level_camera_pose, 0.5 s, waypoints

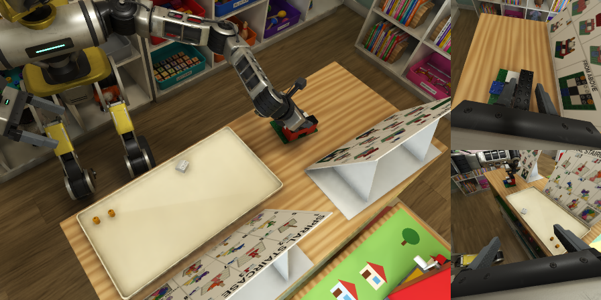R -376 664 496, 82 57 5, 19 -19 -96, 110. L 271 817 660, 65 69 31, 43 0 -90, 41. Camera 902, 3 83 55, 100 -4 0
R406666374582557505519481404110 L568704415565569531543500410041

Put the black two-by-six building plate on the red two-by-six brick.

L569703415571570491488500401041
